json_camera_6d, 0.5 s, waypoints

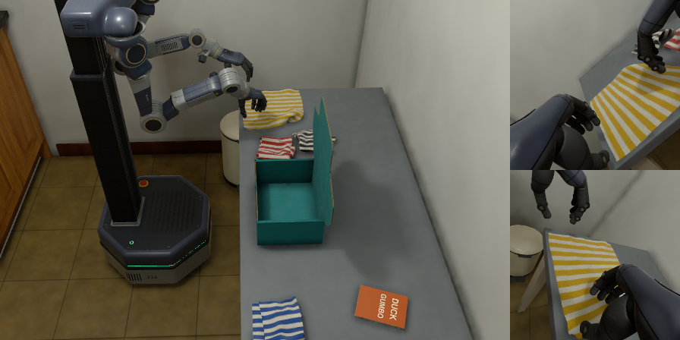R -20 -222 1946, 3 71 71, 63 -56 54, 41, tips 15 19 125, 21 75 125, 4 75 125, -13 76 122, -27 78 109. L -55 -364 2078, 30 72 63, -95 14 29, 39, tips 15 -20 124, 21 -74 126, 4 -74 125, -13 -74 122, -28 -76 110. Base. Camera 2044, 0 -72 -69
{"right": {"position": [-0.020, -0.222, 1.946], "rotation": [-0.780, -0.428, 0.457, 0.625, -0.564, 0.539], "gripper": 0.041, "thumb": [0.015, 0.019, 0.125], "index": [0.021, 0.075, 0.125], "middle": [0.004, 0.075, 0.125], "ring": [-0.013, 0.076, 0.122], "little": [-0.027, 0.078, 0.109]}, "left": {"position": [-0.055, -0.364, 2.078], "rotation": [-0.122, 0.682, -0.721, -0.947, 0.139, 0.291], "gripper": 0.039, "thumb": [0.015, -0.020, 0.124], "index": [0.021, -0.074, 0.126], "middle": [0.004, -0.074, 0.125], "ring": [-0.013, -0.074, 0.122], "little": [-0.028, -0.076, 0.110]}, "base": [0.000, 0.000, 0.000]}

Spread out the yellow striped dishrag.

{"right": {"position": [-0.018, -0.218, 1.946], "rotation": [-0.493, -0.596, 0.633, 0.869, -0.371, 0.327], "gripper": 0.042, "thumb": [0.015, 0.019, 0.125], "index": [0.021, 0.075, 0.125], "middle": [0.004, 0.075, 0.125], "ring": [-0.013, 0.075, 0.122], "little": [-0.027, 0.077, 0.109]}, "left": {"position": [-0.040, -0.360, 2.079], "rotation": [-0.120, 0.681, -0.723, -0.979, 0.041, 0.201], "gripper": 0.038, "thumb": [0.015, -0.020, 0.124], "index": [0.021, -0.074, 0.126], "middle": [0.004, -0.073, 0.125], "ring": [-0.013, -0.074, 0.122], "little": [-0.028, -0.076, 0.110]}, "base": [0.000, 0.000, 0.000]}
